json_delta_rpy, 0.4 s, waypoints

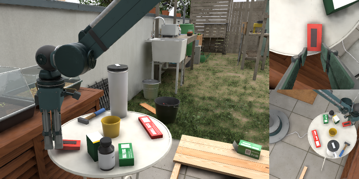R 195 -1074 707, 3 -5 -100, 83 55 0, 47. Camera 711 -543 1118, -88 -36 -31, -38 93 0

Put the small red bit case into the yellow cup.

{"arm": {"position": {"x": -28.5, "y": 20.3, "z": 50.3}, "rotation": {"roll": -21.0, "pitch": -14.5, "yaw": 3.9}, "grip": 0.26}}
